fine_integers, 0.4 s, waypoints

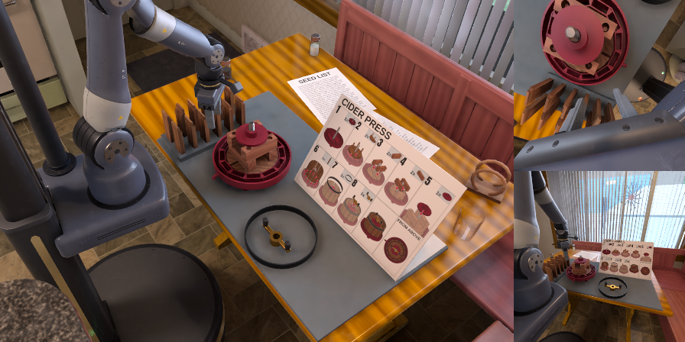R 379 81 942, 1 -1 -100, -66 -75 0, 53. Base. Camera -15 -916 1862, 32 60 -73, 88 -48 0
37913,8064,94232,29337,-11073,132,5341,0,0,0

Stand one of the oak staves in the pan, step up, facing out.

31136,14018,93260,25182,-18729,33,5341,-20,2,-3
